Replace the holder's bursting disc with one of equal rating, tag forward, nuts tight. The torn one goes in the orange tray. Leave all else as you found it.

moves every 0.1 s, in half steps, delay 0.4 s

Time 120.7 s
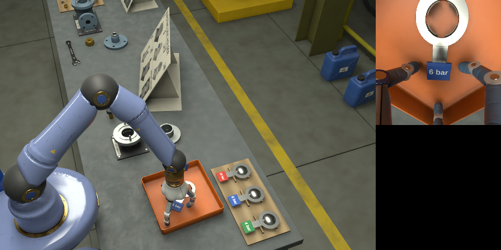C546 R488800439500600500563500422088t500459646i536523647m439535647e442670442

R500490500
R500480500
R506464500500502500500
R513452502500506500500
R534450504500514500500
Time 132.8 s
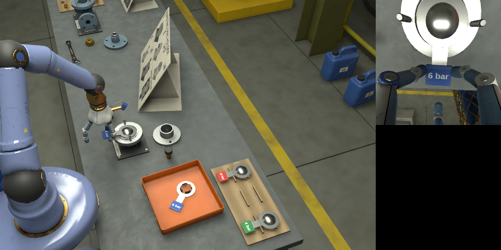C546 R418781505500600500489500401070t500471647i523517647m439536647e380659463

hold
R500500500
hold
hold
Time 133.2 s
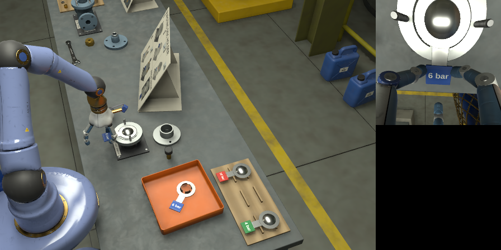C546 R418784505500600500490500401070t500471647i523517647m439536647e380661464

Rt500483499i512507500m514492500
Rt500473497i517510499
Rt500473497i517511499
Rt500492500i509505500
Rt500509502i499497501m502499500
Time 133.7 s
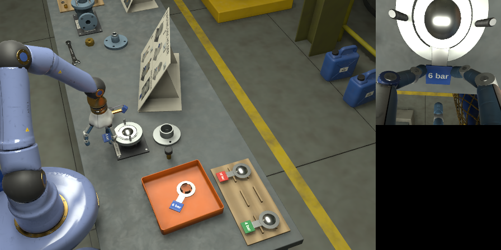C546 R418784505500600500489500401070t500470647i523517647m439535647e381661465

Rt500514502i496494501
Rt500511501i495495500
Rt500506500
hold
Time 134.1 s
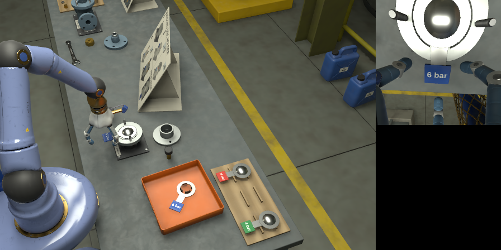C546 R418784505500600500489500401088t500446645i539526646m452528647e381661465

Ri500499500
hold
hold
R500492500t500494500i506503500m507496500
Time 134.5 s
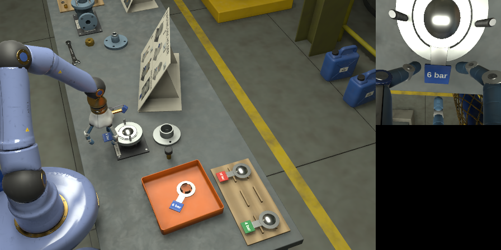C546 R418784505500600500489500401074t500460646i534520647m453527647e381661465

R501484499
R508470503500496500500
R517460509500490500500i502501500
R536454521500482500500
R555454530500474500500
R576464538500464500500
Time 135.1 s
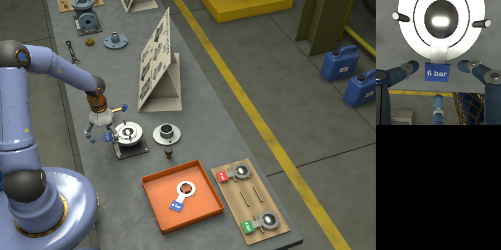C546 R418782504500600500490500401076t500455646i539522647m458524647e380660464

R590478542500458500500
R600496541500456500500
R602510537500456500500
R599524531500456500500
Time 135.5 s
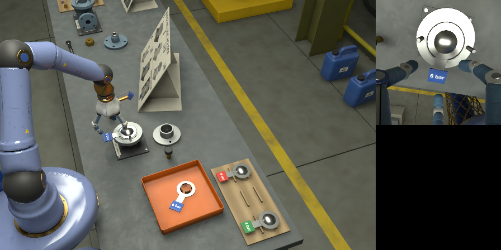C546 R427772510500600500506500400076t500454646i540523647m459524647e384658462

R597532528501456499500
R591540522503456500500
R583542519503456500500
R572538516503460500500
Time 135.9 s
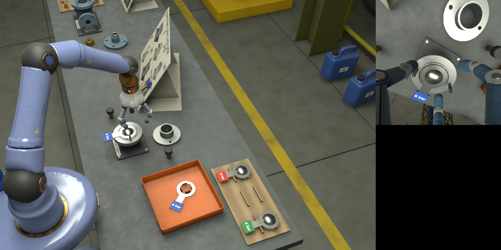C546 R448772518500600499537499407076t500454646i540523647m459524647e397665469

R559534514501466499500
R542526507501476499500
R527516505501484499500
hold
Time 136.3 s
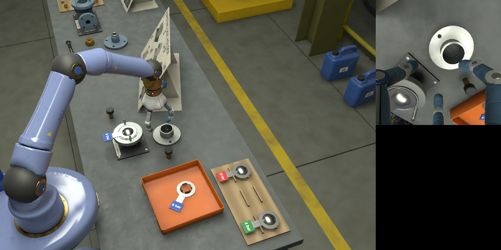C546 R467780523499600499565500424076t500454646i540523647m459524647e413678474

R503502500
hold
hold
R500506503
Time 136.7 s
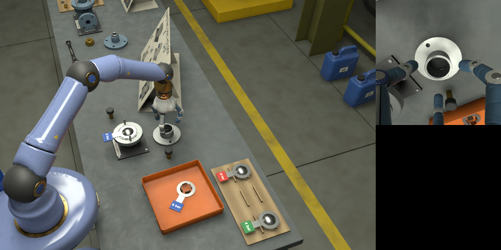C546 R475785525500600499577500436076t500454646i540523647m459524647e421686476

R500516503
R499528501
R499534501
R499536501
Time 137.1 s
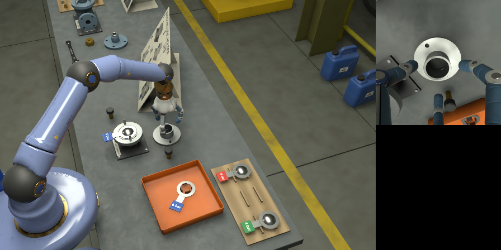C546 R475786525500600500577500436076t500454646i540523647m459524647e421686476

R499530501e500518508
R497522500e498512507
R499512501e497506503
Re500502500
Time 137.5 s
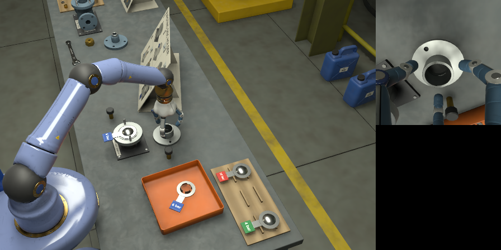C546 R475791525500600500577500436076t500454646i540523647m459524647e422689477

hold
hold
Rt500505500i495497500m505497500
Rt500511500i490495500m510494500
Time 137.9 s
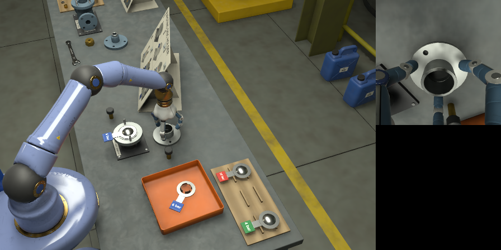C546 R475796526500600500577500436076t500454646i540523647m459524647e422692478

Rt500512500i489494500m510494500
Rt500510500i490495500m510494500
Rt500510497i487492496m514492496
Rt500524490i470482484m532482484
Rt500538478i455474465m546473465
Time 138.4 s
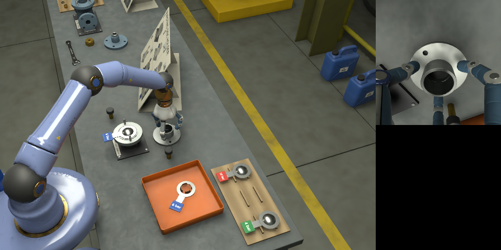C546 R475796526500600500577500436067t500460647i536520647m464521647e422692478

Rt500540476i453473461m549472460
hold
hold
hold
